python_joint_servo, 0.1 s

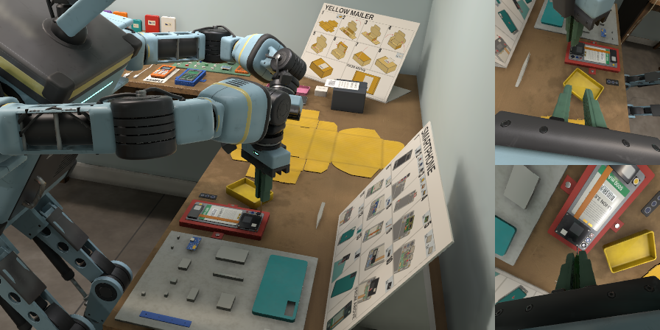R joints 132 5 -104 74 -76 80 18, 551 18 78, 0 0 -100, -76 65 0, 8. L joints 113 55 -79 97 -57 67 -59, 529 181 127, -4 -72 -70, -100 6 0, 20. Torso joints 346. Base. Camera 728 -940 676, -19 86 -48, 97 24 4
right.servo_j([2.301, 0.081, -1.823, 1.295, -1.330, 1.398, 0.310])
right.gripper.move(0.008)
left.servo_j([1.965, 0.963, -1.380, 1.692, -0.987, 1.174, -1.027])
left.gripper.move(0.020)
torso.move(0.346)
base.move(0.000, 0.000, 0.000)

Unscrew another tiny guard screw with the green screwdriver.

right.servo_j([2.325, 0.076, -1.856, 1.290, -1.296, 1.379, 0.812])
right.gripper.move(0.000)
left.servo_j([1.964, 0.963, -1.378, 1.692, -0.988, 1.175, -1.026])
